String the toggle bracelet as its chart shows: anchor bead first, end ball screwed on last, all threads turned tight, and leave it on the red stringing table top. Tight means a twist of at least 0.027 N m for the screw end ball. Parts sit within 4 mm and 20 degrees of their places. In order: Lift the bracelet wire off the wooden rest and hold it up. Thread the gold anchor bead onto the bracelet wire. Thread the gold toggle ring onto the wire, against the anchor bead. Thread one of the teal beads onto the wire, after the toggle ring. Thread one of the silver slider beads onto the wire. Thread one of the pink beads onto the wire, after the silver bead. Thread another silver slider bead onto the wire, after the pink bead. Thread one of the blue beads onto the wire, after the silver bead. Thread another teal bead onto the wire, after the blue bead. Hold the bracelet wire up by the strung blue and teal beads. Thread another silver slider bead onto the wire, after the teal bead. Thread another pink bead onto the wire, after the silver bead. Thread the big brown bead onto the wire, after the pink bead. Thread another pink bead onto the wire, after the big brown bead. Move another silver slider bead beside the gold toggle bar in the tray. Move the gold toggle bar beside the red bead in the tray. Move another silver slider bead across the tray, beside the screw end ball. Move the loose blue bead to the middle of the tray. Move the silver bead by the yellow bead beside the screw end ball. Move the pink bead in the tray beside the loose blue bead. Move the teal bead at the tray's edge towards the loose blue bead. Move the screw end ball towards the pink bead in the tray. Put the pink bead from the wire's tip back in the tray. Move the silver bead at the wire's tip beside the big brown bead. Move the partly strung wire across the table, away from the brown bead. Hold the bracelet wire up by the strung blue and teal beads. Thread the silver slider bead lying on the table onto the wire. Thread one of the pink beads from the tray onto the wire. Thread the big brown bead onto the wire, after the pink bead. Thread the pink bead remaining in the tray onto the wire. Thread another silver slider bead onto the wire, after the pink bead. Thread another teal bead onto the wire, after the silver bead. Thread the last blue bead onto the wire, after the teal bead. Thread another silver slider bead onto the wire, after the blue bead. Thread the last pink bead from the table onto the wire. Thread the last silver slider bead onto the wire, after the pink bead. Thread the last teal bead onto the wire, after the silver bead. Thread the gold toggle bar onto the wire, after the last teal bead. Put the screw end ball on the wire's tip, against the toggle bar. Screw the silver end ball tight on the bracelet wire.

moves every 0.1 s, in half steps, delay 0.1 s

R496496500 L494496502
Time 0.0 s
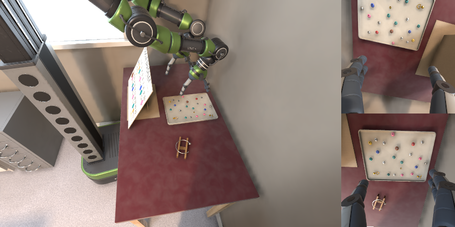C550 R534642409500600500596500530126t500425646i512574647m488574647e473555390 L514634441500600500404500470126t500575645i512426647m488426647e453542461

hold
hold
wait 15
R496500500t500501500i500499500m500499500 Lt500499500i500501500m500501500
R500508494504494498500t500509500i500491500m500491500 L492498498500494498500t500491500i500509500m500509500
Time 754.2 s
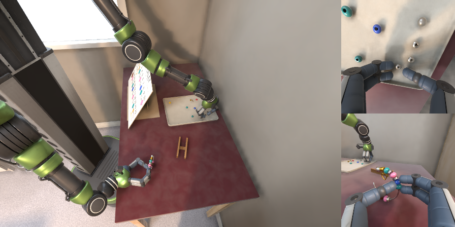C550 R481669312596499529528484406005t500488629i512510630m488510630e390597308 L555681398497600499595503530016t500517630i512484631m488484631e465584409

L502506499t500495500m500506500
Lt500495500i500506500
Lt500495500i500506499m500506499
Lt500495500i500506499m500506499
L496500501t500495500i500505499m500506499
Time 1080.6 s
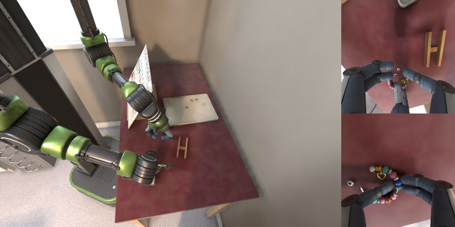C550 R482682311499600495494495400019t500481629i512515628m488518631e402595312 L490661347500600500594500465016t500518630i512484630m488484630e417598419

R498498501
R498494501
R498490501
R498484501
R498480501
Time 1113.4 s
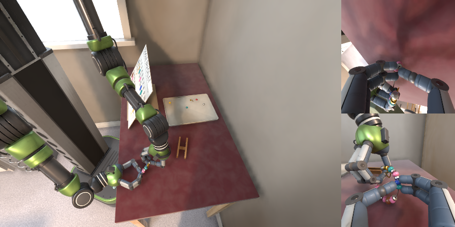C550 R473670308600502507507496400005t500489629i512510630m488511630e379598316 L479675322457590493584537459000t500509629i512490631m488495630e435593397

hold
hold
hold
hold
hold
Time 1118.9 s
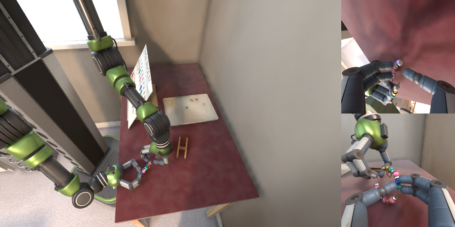C550 R473670308600502507507496400004t500489629i512509631m488511630e379598316 L481672323457590492587538469017t500518629i512483631m488483631e435593397

L543482537523428500500
L553482547524426498500
L564482554524424498500
L570482559524424498500
L577484567525424496500
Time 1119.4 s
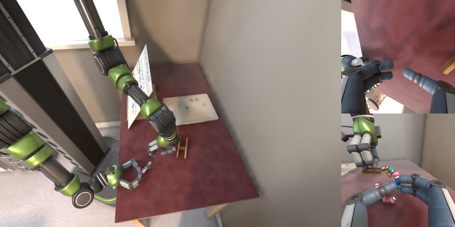C550 R473670308600502507507496400004t500489629i512509631m488511630e379598316 L490668330463592486590539518018t500518629i512483631m488483631e437593397

L580484574525424496500
L583486587526424494500
L585486596526424494500
L584490607525426493500
L581494617525428493500
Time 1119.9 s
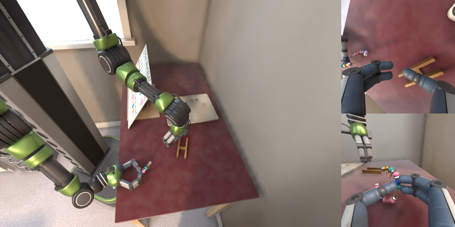C550 R473670308600502507507496400004t500489629i512509631m488511630e379598316 L506666345473595485570530565018t500518629i512483631m488483631e443591397

L573498626522432492500
L567502631522434492500
L558506636519438492500
L550510639518442491500
L541516641517444492500
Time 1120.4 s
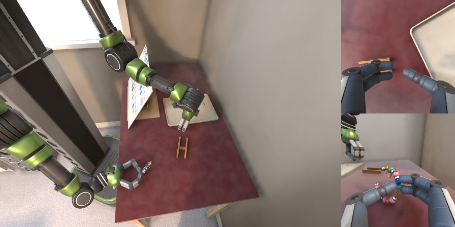C550 R473670308600502507507496400004t500489629i512509631m488511630e379598316 L520666369484598488535517592018t500518629i512483631m488483631e449590400

L535520643517446492500
L528524644517446492500
L524526645515446490500
L519532641514442489500
L515536634516438487500
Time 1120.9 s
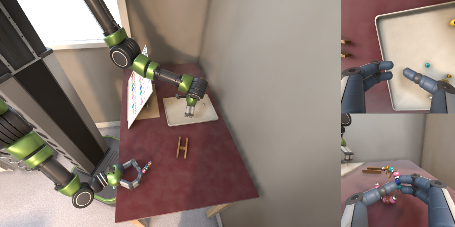C550 R473670308600502507507496400004t500489629i512509631m488511630e379598316 L527670396492600494500506600018t500518629i512483631m488483631e452590407

L510534605514442489500
L506528572511452491500
L502518537508468494500
hold
L498502507
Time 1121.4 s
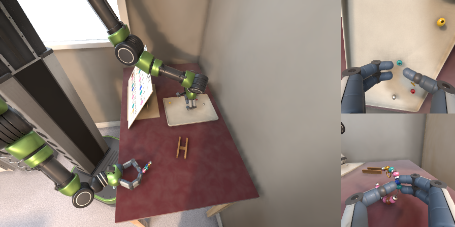C550 R473670308600502507507496400004t500489629i512509631m488511630e379598316 L529676413499600499469500595018t500518629i512483631m488483631e456589412

hold
hold
hold
hold
hold
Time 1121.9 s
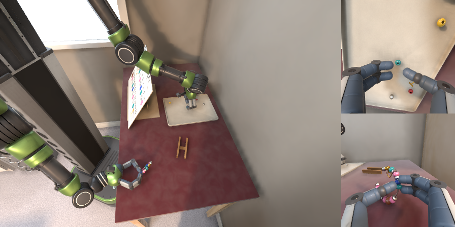C550 R473670308600502507507496400004t500489629i512509631m488511630e379598316 L529677414500600500467500594018t500518629i512483631m488483631e456588412

hold
hold
hold
hold
hold
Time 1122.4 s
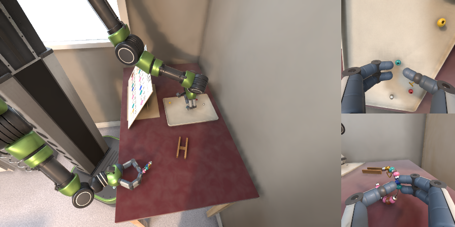C550 R473670308600502507507496400004t500489629i512509631m488511630e379598316 L529677414500600500467500594018t500518629i512483631m488483631e456588412

hold
hold
hold
hold
L497508500496500498500
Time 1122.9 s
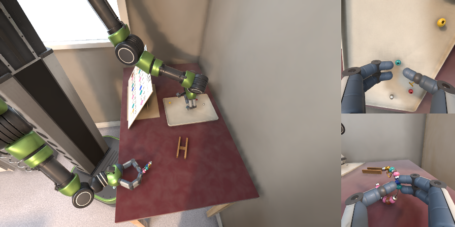C550 R473670308600502507507496400004t500489629i512509631m488511630e379598316 L529677414500600500467500594018t500518629i512483631m488483631e456588412

L497516500492500496500
L497524500
L497526500
L497522500
L497518500
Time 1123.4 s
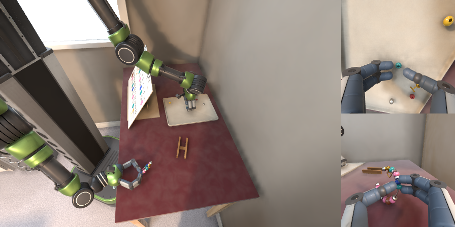C550 R473670308600502507507496400004t500489629i512509631m488511630e379598316 L529680413501600497467503594018t500518629i512483631m488483631e456589413

hold
hold
L500502500t500501501
Lt500497501i500505500m500504500
Lt500496501m500505500
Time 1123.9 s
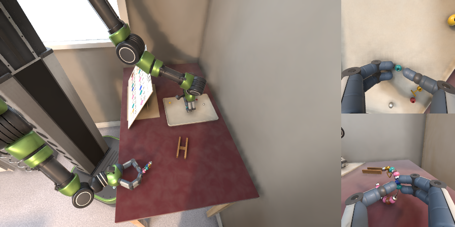C550 R473670308600502507507496400004t500489629i512509631m488511630e379598316 L529682413501600497467503594017t500517629i512483631m488483631e457588413

Li500505500m500505500
Lt500496501i500505500m500505500
Lt500496501i500505500m500505500
Lt500496501i500505500m500505500
Lt500501500i500500499m500505500
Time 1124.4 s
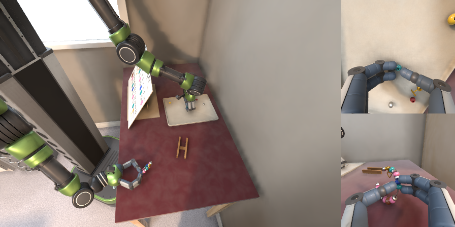C550 R473670308600502507507496400004t500489629i512509631m488511630e379598316 L529682414501600497467503594006t500512629i512489631m488489631e458588413

L497502500t500502500m500505500
Lt500498499i500503498m500500499
Lt500496498i500505498m500500498
Lt500496499
hold
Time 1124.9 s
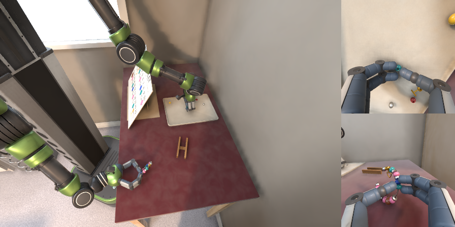C550 R473670308600502507507496400004t500489629i512509631m488511630e379598316 L529682413501600497467503594003t500511629i512489631m488494630e458588412

L497502500
hold
hold
L497498500
L497492500
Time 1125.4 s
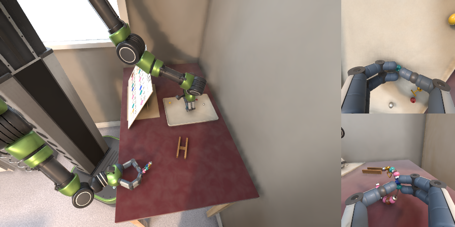C550 R473670308600502507507496400004t500489629i512509631m488511630e379598316 L529682413502600497467504594002t500511629i512489631m488494629e458588412

L497482500
L497472500
L498464501
L496462501
L498468501
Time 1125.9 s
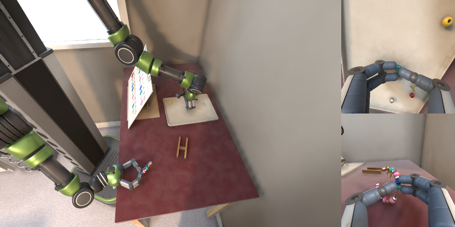C550 R473670308600502507507496400004t500489629i512509631m488511630e379598316 L529678413501600497467504594002t500510629i512489632m488494629e456589413

Lt500499500m500499501
Li500504498
hold
hold
hold
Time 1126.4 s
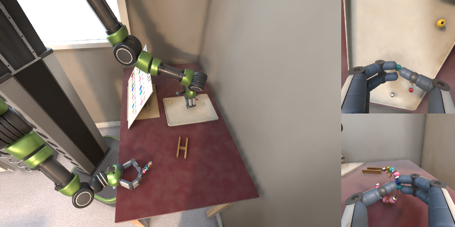C550 R473670308600502507507496400004t500489629i512509631m488511630e379598316 L529675413501600497467504594003t500511629i512489632m488493630e454590413

hold
hold
hold
hold
hold
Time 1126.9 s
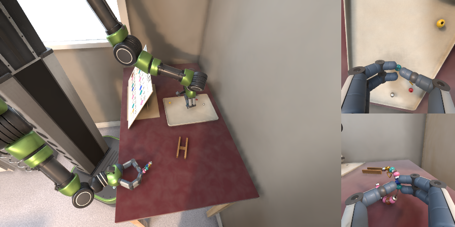C550 R473670308600502507507496400004t500489629i512509631m488511630e379598316 L529675413501600497467504594003t500511629i512489632m488493630e454590413

hold
hold
hold
hold
hold
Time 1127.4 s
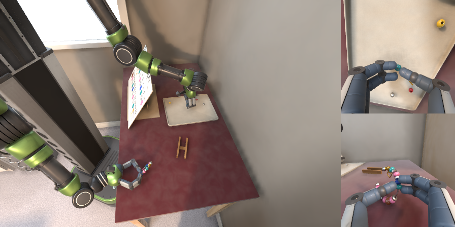C550 R473670308600502507507496400004t500489629i512509631m488511630e379598316 L529675413501600497467504594003t500511629i512489632m488493630e454590413

hold
hold
hold
hold
hold
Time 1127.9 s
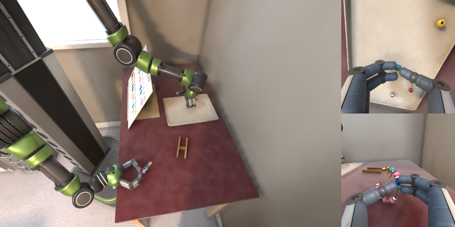C550 R473670308600502507507496400004t500489629i512509631m488511630e379598316 L529675413501600497467504594003t500511629i512489632m488493630e454590413

hold
hold
hold
hold
hold
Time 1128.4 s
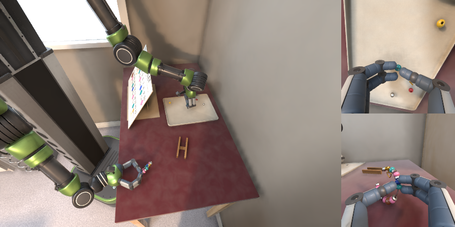C550 R473670308600502507507496400004t500489629i512509631m488511630e379598316 L529675413501600497467504594003t500511629i512489632m488493630e454590413

hold
hold
hold
hold
hold
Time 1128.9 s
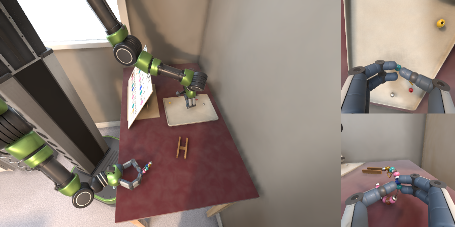C550 R473670308600502507507496400004t500489629i512509631m488511630e379598316 L529675413501600497467504594003t500511629i512489632m488493630e454590413

hold
hold
hold
hold
hold
